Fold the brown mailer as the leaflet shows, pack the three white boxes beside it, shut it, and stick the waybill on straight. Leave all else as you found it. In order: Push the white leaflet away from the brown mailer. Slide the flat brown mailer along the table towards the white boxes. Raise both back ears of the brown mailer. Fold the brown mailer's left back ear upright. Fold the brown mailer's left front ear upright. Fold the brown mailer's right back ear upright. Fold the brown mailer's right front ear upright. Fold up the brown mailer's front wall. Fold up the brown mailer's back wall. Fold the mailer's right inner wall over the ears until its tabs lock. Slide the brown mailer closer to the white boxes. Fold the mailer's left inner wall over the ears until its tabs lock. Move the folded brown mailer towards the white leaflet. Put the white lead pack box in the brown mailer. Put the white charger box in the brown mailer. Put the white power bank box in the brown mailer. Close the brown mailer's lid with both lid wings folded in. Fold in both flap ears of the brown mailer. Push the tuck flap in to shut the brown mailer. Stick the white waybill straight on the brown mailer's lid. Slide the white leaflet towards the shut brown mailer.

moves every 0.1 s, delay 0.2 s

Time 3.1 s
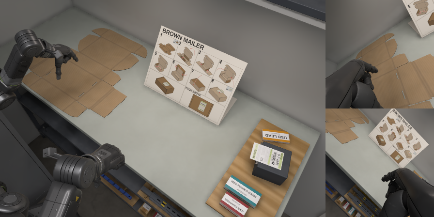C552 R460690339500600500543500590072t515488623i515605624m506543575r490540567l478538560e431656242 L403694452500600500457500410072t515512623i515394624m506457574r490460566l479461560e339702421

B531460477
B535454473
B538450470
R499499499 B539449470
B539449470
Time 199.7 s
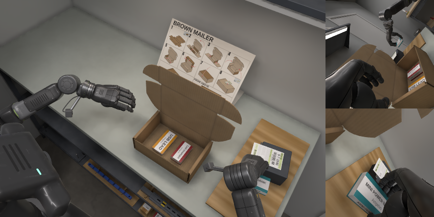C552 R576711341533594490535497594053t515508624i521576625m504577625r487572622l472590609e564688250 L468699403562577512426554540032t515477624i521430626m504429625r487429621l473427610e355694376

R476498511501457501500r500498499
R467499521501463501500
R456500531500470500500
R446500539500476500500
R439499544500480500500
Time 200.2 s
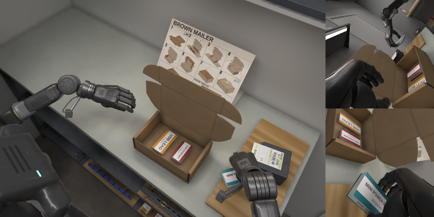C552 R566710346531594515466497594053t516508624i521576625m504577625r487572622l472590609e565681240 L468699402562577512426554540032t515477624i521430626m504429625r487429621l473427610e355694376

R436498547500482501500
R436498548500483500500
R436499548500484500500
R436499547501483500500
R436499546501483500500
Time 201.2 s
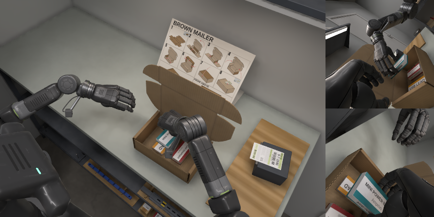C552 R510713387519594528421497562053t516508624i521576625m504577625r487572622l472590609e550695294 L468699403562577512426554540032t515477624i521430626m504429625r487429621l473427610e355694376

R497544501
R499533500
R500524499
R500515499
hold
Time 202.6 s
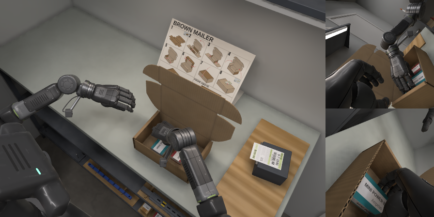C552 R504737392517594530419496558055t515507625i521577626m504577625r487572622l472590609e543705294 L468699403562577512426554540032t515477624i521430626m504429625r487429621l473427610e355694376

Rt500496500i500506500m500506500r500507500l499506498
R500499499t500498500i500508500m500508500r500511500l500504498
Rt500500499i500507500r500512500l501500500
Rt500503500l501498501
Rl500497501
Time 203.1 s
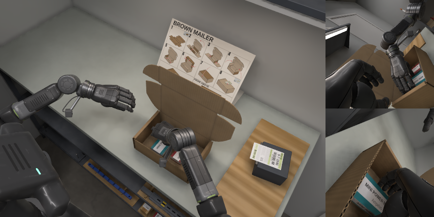C552 R504737392518594530419497558065t515503625i521584626m504584625r487580622l472594607e543705294 L468699403562577512426554540032t515477624i521430626m504429625r487429621l473427610e355694376

Rl500496501
R501494499
R501471499
R500446499r501500500
R500438499e512473514
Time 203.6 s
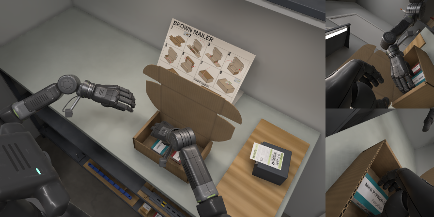C552 R504736392518594530419497558066t515506625i521587626m504587625r487588622l472590609e543705294 L468699403562577512426554540032t515477624i521430626m504429625r487429621l473427610e355694376

R500451498
R501472498
R500488499
hold
R500499499
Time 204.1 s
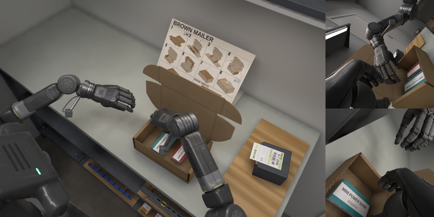C552 R504715392518594530419497558066t515506625i521587626m504587625r488588622l472589609e547695299 L468699403562577512426554540032t515477624i521430626m504429625r487429621l473427610e355694376

hold
R504497494501500501500t500504500i500495500m500494500r500495500l500493501 L500498500497499500500t500495500i500506500m500505500r500504500l500504500
R512494487503501503500t500510500i500489500m500489500r500489500l500487501 L501498503492497499500
R522491478505502505500t500511500i500488500m500488500r500488500l500487500 L502497507486495498500t500495500i500506500m500505500r500504500l500505500
R531488470507504507500t500510500i500488500m500488500r500488500l500490500 L504497511481493497500t500498500i500501500r500505500l500505500
R536485465509504508500t500510500i500488500m500488500r500488500l500490500 L504497513477492496500t501493498i500505498m500502499
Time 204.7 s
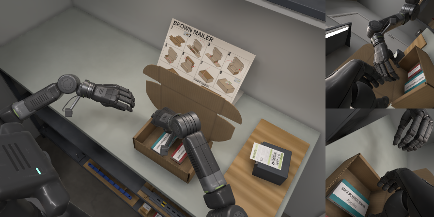C552 R505713390517594531419495558057t515510625i521582626m504581625r488583622l472582610e548695297 L468699404563577510426556537025t515473624i521434626m504433625r487432621l473430610e355694376

R538484463509504509500t500510500i500488500m500489500r500488500l500490500 L503497514475492496500t500499500i500501500m500502500r500501500
R538484463509504509500t500511500i500494500m500495500r500495500l500495500 L502498514475492496500t500495499i500503500r500501500
R537485464508505509500t500505500i500496500m500496500r500496500l500497500 L502498514475491496500t501488496i500506498m500503499
R537485464508505509500t500505500 L503498514475491496500t500500501i500499500m500501500
R536485466508505510500t500504498i500496499 L503498514475491496500
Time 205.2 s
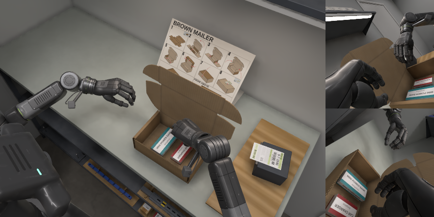C552 R522707375507590543425476561023t515526625i521564626m504564625r488565622l472566609e558697273 L469698409567573490427568504016t515468624i521438625m504437625r487436621l473435610e358697376

R536486469507506513500t500502500i500499500 L502498514475492496500e503502500
R535488474505508517500 L502498513475492496500
R534489481503510524500 L502498514475491496500
R532491488501512530500 L502499513475491496500
R531494496498515537500 L502500514475491496500
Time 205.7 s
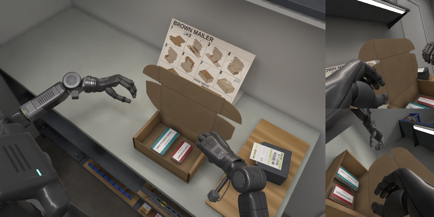C552 R539700360494584553438455564016t515531625i521562626m504562625r488563622l472565610e561694248 L471697416575559471434566465015t515468625i521438625m504437625r487437621l473435610e360699375

R529496502496517543500 L502499514475492496500
R527498506495518547500 L502499513476492496500
R526499507494518549500 L502498513476492496500
R526499508494518550500e495507499 L502499513475491497500
R525500508494518550500 L502498513475491497500
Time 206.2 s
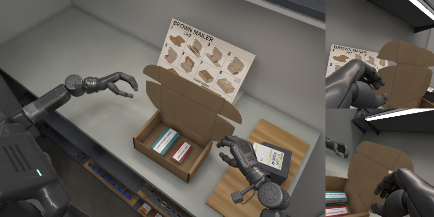C552 R552697358462573556485435575016t515531625i521562626m504562625r488563622l472565610e557698242 L472696421583541462444551434016t515468625i521438625m504437625r487437621l473435610e361700375

R524500508493518550500 L502499512475491496500
R523500507493518550500 L502499511475491496500e496490505
R521500506494517546500 L502499510477492496500e496488506
R516500505495514538500 L501498509482494497500
R510499503497510525500 L500499506488496498500
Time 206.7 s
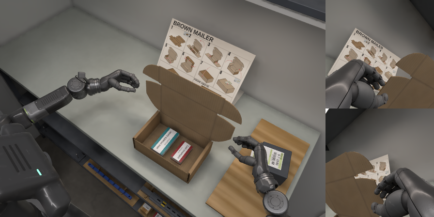C552 R564695363433529568560469573016t515531625i521562626m504562625r488563622l472565610e556700241 L474695428591517462459518410016t515468625i521438625m504437625r487437621l473435610e360698376

R504499501499505512500 L499499503494498499500
R501499500 L499499500498499500500
hold
hold
hold
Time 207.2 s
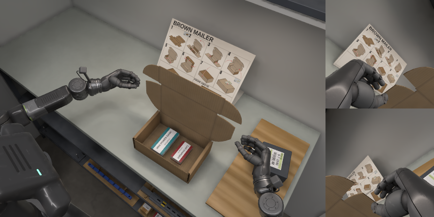C552 R569695365436507577577499564016t515531625i521562626m504562625r488563622l472565610e557697239 L475694431594507466466501406016t515468625i521438625m504437625r487437621l473435610e359694378

hold
R498499500
hold
R498498500
hold
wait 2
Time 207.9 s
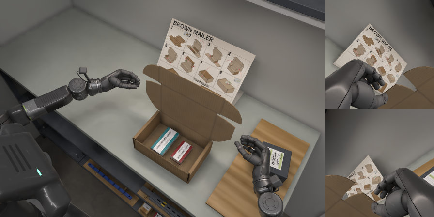C552 R569695365436507577577498564016t515531625i521562626m504562625r488563622l472565610e557697239 L475694431594507466466501406016t515468625i521438625m504437625r487437621l473435610e359694378

R499499513499495501500 L512499504500505500500
R497499526499492501500 L524499506499509500500
R490499530499493501500 L530499500499508500500
R483500524 L527500491
R475499519500501500500 L526499483500499500500
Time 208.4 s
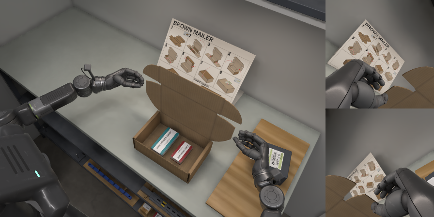C552 R568694370432507573573499568016t515531625i521562626m504562625r488563622l472565610e558698245 L479694432592507461460501408016t515468625i521438625m504437625r487437621l473435610e365695380

R471498518500504499500 L526497479501496500500
R475498515500507499500 L522498482501493500500
R482497511501508499500 L515499488500492500500
R485497509501508500500 L511499491500491500500
R487498505501510500500e519456508 L509498492501490499500
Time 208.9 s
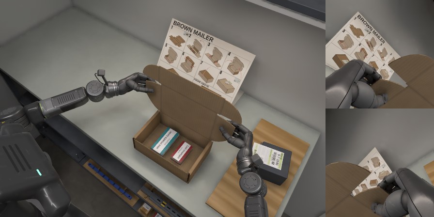C552 R558695380433508574574500567016t515531625i521562626m504562625r488563622l472565610e560695251 L492694426592507462462501408016t515468625i521438625m504437625r487437621l473435610e371694383

R493499500501516499500e516458508 L505498492501485499500e500469513
R495502496501522499500 L500499493501479499500e503471512
R495501495501526498500 L497499493502474500500
R493502495501529498500 L497500493502470499500
R491501496501532498500t500501499 L498500491502468499500e525515501
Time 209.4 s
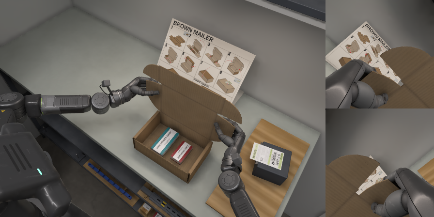C552 R554694383455506589589497545016t515531625i521562626m504562625r488563622l472565610e568678255 L496694423599506487487503401016t515468625i521438625m504437625r487437621l473435610e371682388

R490501496501533499500 L499501490502467499500t500500499
R489501496501533499500i500500499 L499500489502467499500
R488500497502532499500t499503499 L500500489502468499500t499499499i500501500l500500499
R489501497502529499500 L500500489501471498500i501502500
R491500498502524499500t499501500i499501500l500499500 L500500491501476498500i500502500r500503500l500503500
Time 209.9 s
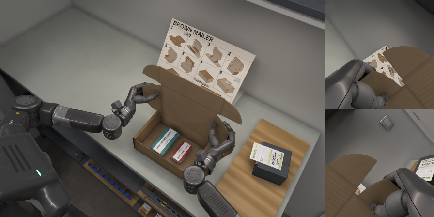C552 R552694381506505600600494495018t516529624i521563625m504562625r488563622l472565610e565684268 L495694421592505538538506408018t516470624i521437625m504437625r487437621l473435610e383687389

R494500499501516499500t499504499i499498500m500499500r500495500e482519524 L500500494501484499500t500494499i500504499m500501500r500505500l500505500
Rt500509498i500496499m500498499 Lt500490497i499505498m500502499
Rt500512497i500493498m500497499l500499500 Ll500501500
R499500500t500510497i500495499l500498500 Lt500492498i500502500r500501500
Ri500498500r500499500 Lt500492498i500501500m500501500
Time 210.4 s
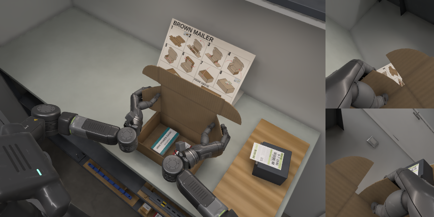C552 R550694380533504594594493468015t516531624i521562625m504561625r488559622l472564610e556694282 L494694419578503562562507422014t516468624i521440624m504439625r487442621l473440609e398694386

R500500500t500507498l500498499
Rt499504499i500501500 Lt500493498
R502500498501500500500t500503499l500499500 L497499501t500496499
R505500492501499500500t500501500i500499500l500501501e502505486 L490499502500501499500t500499500i500500501
R510499483500498500500t500500499i500499500m500501500r500501500l500502501e505505474 L481499505500502499500t500501500i500499500m500499500r500499500l500499500
R516498475500497500500t499501499i500501500m500502500r500502500l500503500 L471498507500503500500i500498500m500498500r500498500l500498500
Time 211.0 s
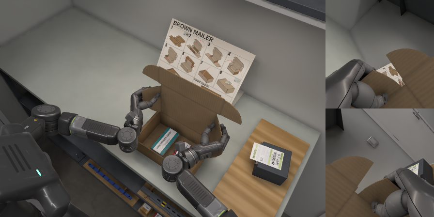C552 R550694380532504595594493468013t516532624i521561625m504559624r488557622l472562609e556694282 L494694419578503562562507422013t516468624i521440624m504440624r487442621l473439609e398695386

R520497469500497500500t500501499i500503500m500503500r500503500l500503500 L465498509500503500500t500500499i500497500m500497500r500497500l500498500
R523498469t500499500i500503500m500503500r500504500l500503500 L463498511500502500500t500501499i500496500m500496500r500497500l500497500
R525498473t500494500i500507500m500509500r500510500l500509500 L466499515t500506500i500493500m500492500r500490500l500491500
R528498481501499500500t499487501i500513501m500514501r500516500l500512500 L472498521t499512501i500487501m500487501r500484500l499485500
R528499491t499483501i500517501m500517501r500518500l500513500 L482499525t499516501i500483501m500484501l499483500
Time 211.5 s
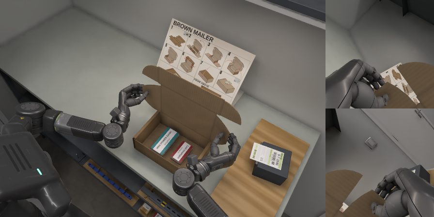C552 R558694369528504596596493472017t516530623i521563625m504562624r488561622l472566610e561693266 L482694422581503559558507419019t516471624i521437625m504437624r487440621l473436609e383692387

R526501504m500513501r500514500l501510499e505490493 L495500527500501500500m500488500r500487500l500488500
R520501514500499500500i500507500l501507499 L507501524m500493500r500491500
R513501517 L512501518500501500500
R503501514l500502500 L512501508500501500500l500499500e511498504
R493500507 L508500496
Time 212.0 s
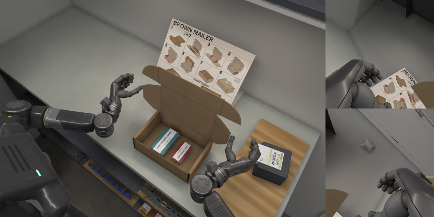C552 R571695366527503596596493473054t515512625i521581626m504582626r488582622l473583609e564688258 L475694434582503558558507419054t515488625i521419626m504419625r487419621l472416609e375689387

R485498500 L504499486
R478498495 L501498478
R475499493500499500500t499497500 L501499474t500503500
R473500495499498500500t499496500 L503500472500502501500t500504499
R473500499497494500500 L507500474500506502500t500504499
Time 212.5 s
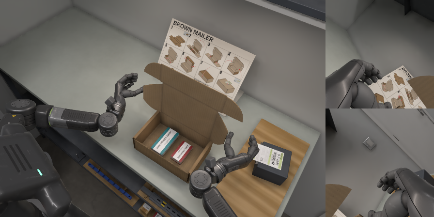C552 R568695369527503596596493473053t516514625i521582625m504582626r488583622l473585609e563689261 L479694432582503557557507418053t515486625i521418626m504418625r487417621l472415609e378689387

R479500505493484499500t499495499e506487488 L510500483501517505500t499505499
R488500510490474498500t499495499e512472475 L513499492502527508500
R494499514490467499500e513465469 L515499499501534508500t499504500
R494500516492464501500t499497500e510467472 L517500500499536507500
R494499518495462503500e507473480 L519499501498538505500
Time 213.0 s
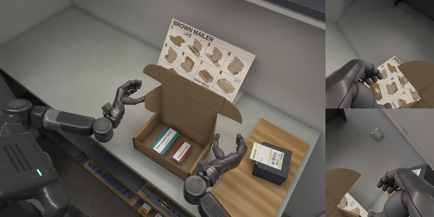C552 R558695370508511599599491493056t515511624i521582625m504582626r488583622l473585609e565686257 L483695423591508540539511409056t515489624i521418626m504418625r487417621l472415609e373687387

R493500518497463503500 L520499499498537504500
R492499517499466502500 L518499498498534503500t500502501
R491499516500469500500t501497500 L517498497500530502500
R490499515500470498500 L517500496501529502500
R490500514500470497500 L517501495502530502500e534544490
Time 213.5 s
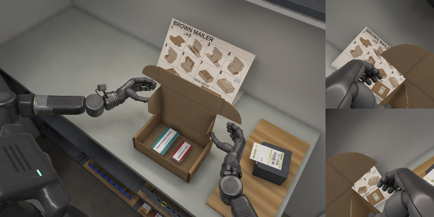C552 R553696378451517585586495551056t513511624i521582625m504582626r488583622l473585609e568676250 L492695421597516482480510402056t514489624i521418626m504418625r487417621l472415609e366680388

R489499513501469497500t503499501 L516501494502531502500t502501500
R487498512502468496500e489522543 L515499492503531501500
R485497510502470496500e493507545 L514497490503529501500
R485496504501478497500t502501500 L508497487502521501500t500499500
R485497498500487498500 L501498485501513501500
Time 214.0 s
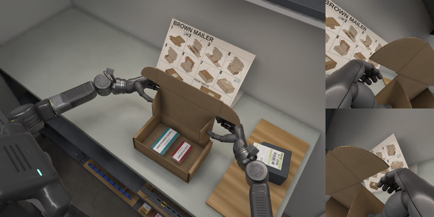C552 R548696383419519555555492583058t514509624i521582625m504582626r488583622l473585609e562692262 L499695418579519442439510421058t515491625i521418626m504418625r487417621l472415609e383694386

R488498495t502502500 L497498488t501498500
Rt502503500 L498497493501502500500
L499498497
Rt502503500 Lt502498500
Rt502503500
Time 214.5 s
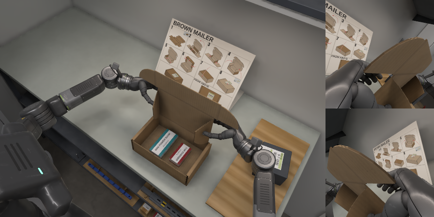C552 R543695383408522532530489595058t515509624i521582625m504582626r488583622l473585609e561691270 L500695413561522424421511440057t514490624i521418626m504418625r487417621l472415609e391692387

R494499495501499499500t502503500 L497500493501501499500
R488500488503498497500t502503500 L492501486504503498500
R483502482505497495500 L489502480506504497500
R481503481506496494500t501502501 L487502479508505497500
R482505482507494493500 L487505479509506496500
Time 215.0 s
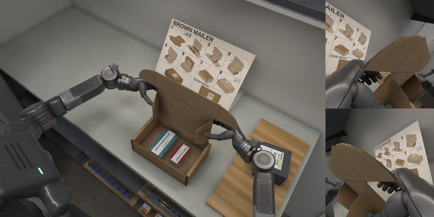C552 R542696382408523531528487595056t516511624i521582625m504582626r488583622l473585609e561692268 L500696411559523423419513442056t515489624i521418626m504418625r487417621l472415609e390693387

R483508483508492491500t500501500 L488508480511508495500
R484510484508491489500 L490510481513509495500
R485512485509491488500 L490512481514510495500
R485513486509491487500t499500500e498503498 L491513481515510495500e498504498
R485516487509490486500 L491515482516510495500
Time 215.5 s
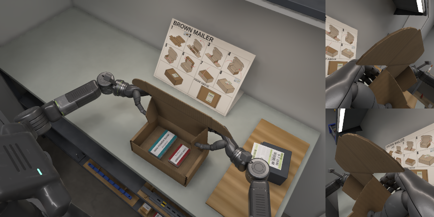C552 R534699373408532524515472595055t516513625i521583625m504582626r488583622l473585609e560695263 L494699402552532421415528455056t516489624i521417626m504418625r487417621l472415609e386697384

R487516488509490485500t499500500i500498500 L491516484516510496500i500502499
R487518489508490485500t500501500 L492518485516509496500
R490514491506493489500 L494514489513507497500t500497500
R494508495503496494500 L497508494
Rt501503500i499499500m501498500 Lm500502500
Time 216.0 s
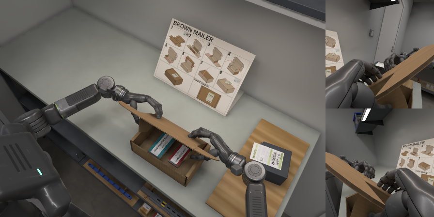C552 R528707367415549517493457590058t515510624i521583625m504583626r488583622l473585609e559697262 L490707394543549424412543478058t515490624i521418625m504417625r487417621l472415609e385699383

hold
Rm500497499 Lt501496501i500499501
R499499500499498499500t501499500i500504500m500501499r499504500l500504500 L499499500502502501500t501500501i500495501m500498501r500496500l500496500
R500501499499492493500t501492500i500511500m500508500r499511499l500507499 L498501501507507503500t501507500i500490500m500491500r500491500l501495499
R502504498500486487500t502485500i500518499m500516500r500517499l500510497 L497504502513513504500t501514500i500486500m500483500r500487500l501491497
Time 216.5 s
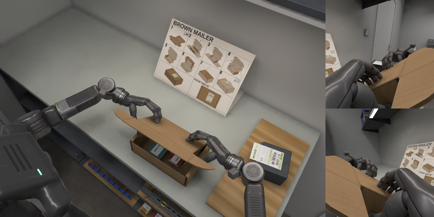C552 R527710366417554516487454588058t514510624i521582625m504584625r488583622l473585609e559698262 L489709393541553426412546484058t515490625i521417625m504417625r487417621l472415609e385700383

R503505498501482482500t502479498i500517499m500522499l500511496 L496506502517517505500t500521498i500487501m500478499r500485500l500490496
R503506498501481480500t501479495m500522498r501510500l499511495 L496506502520519505500t500521495i500487499r500486500l498485493
R502505497503480477500t499491498m500516498r500506501l499508496 L496506501523520504500t500509497i500492498m500494499r500490500
R501506497504480475500t499499500i500503499m500501500r500505500 L496506499525521503500t499501500i500495498
R499507497506479473500t499504502m500494502r500503500l500502499e504480521 L497506498527521503500t499497501m500501500e518477509
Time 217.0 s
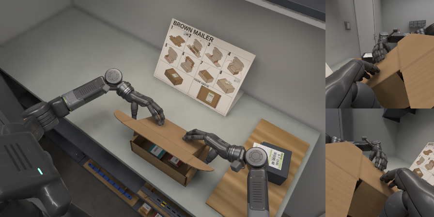C552 R529713365428570499459459582096t516488623i521604624m504608624r488602621l472600605e560693271 L487712395523570432409540511096t516512623i521397625m504394625r487398622l473402606e393693387

R499507498507480472500i501501500m500493502 L498506498529521502500
R498506498508480471500m500496501 L498507498530520501500m500501501
R498506499508481473500i501499500 L498506498529519500500i500502501
R498505499507484477500i500498501m500495501 L495502498526518499500m501502501
R499504499505488483500 L491497495522517498500m501503501
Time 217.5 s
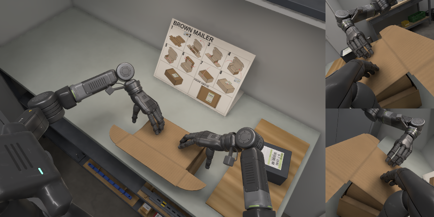C552 R531718363473596490419482555096t515488623i521607624m504609625r488607621l472604602e561685281 L485717396500596471421518559096t515512623i521392623m503392625r487393622l472399604e401684391

R499503499503494490500m500495501 L482492486515514497500
R499501499 L473489473509511497500m499500500e469496503
Rm501495501 L462490458504506498500m500499499
Rm501495501 L459494448
Rm501495501 L464501452
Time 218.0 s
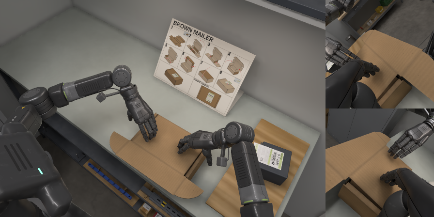C552 R532719364493600495409496542096t515488623i521606624m504608625r488607621l472604602e562682283 L479716392500600499438500578096t515512623i521394624m504395626r487393622l472398604e394680392

R499499497500499499500 L475505465
R499494491502495497500 L488505482
R497490482504491495500 L496502493
R488488470504491495500m500499500 Lm500500501
R476490460503494497500m500503500
